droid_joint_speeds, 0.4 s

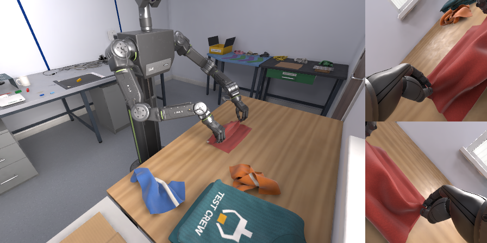R joints 27 9 -45 85 2 -64 37, 553 -13 830, 7 1 -100, 98 18 7, 0, tips 14 37 102, 17 48 105, 3 49 105, -11 44 103, -23 45 92. L joints 29 45 -48 90 33 -44 29, 560 246 829, 7 -1 -100, -97 22 -7, 0, tips 15 -36 103, 17 -48 105, 3 -47 105, -10 -42 102, -23 -44 91. Torso joints 791. Base. Camera 886 -680 1412, -55 63 -54, 76 64 -3

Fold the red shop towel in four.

[0.13, -0.10, 0.01, -0.35, 0.11, 0.10, -0.09, 1.00, 0.000, 0.000, 0.000, 0.000, 0.000, 0.000, 0.000, 0.000, 0.000, 0.000, 0.000, 0.000, 0.000, 0.000, 0.000, 0.15, -0.15, -0.07, -0.32, 0.15, 0.01, -0.19, 1.00, 0.000, 0.000, 0.000, 0.000, 0.000, 0.000, 0.000, 0.000, 0.000, 0.000, 0.000, 0.000, 0.000, 0.000, 0.000, 0.000, 0.000, 0.000, 0.000]
